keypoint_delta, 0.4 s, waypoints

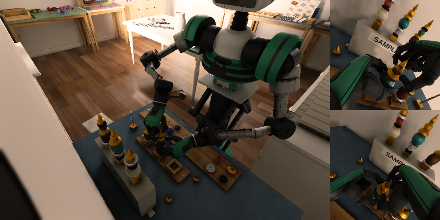R -16 567 476, 19 97 -16, -58 -2 -81, 20, tips 17 22 106, 17 71 108, 6 43 72, -10 39 62, -21 40 56. L -15 606 472, -82 33 46, 49 -1 87, 38, tips 15 -17 124, 24 -70 126, 6 -70 125, -10 -42 56, -22 -42 51. Base. Camera 702, 0 66 76, 100 -1 0

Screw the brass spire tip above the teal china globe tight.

R491498478485501555547500532t500500500i500500500m500500503r500500504l500500503 L500500500493500486508499512t503468492i498516496m501514495r499500501l501501501 B500500500
